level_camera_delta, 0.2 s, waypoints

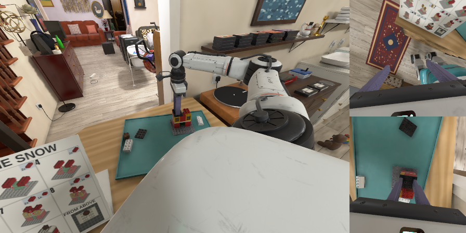R 11 415 549, -1 100 0, -21 0 98, 36. L -301 151 -210, 0 100 0, 50 0 87, 128. Base. Head -60 40. Camera 533, 0 64 77, 100 0 0

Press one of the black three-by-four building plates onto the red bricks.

R500522500500500500501 L500500502500500500500 B500500500 E500500
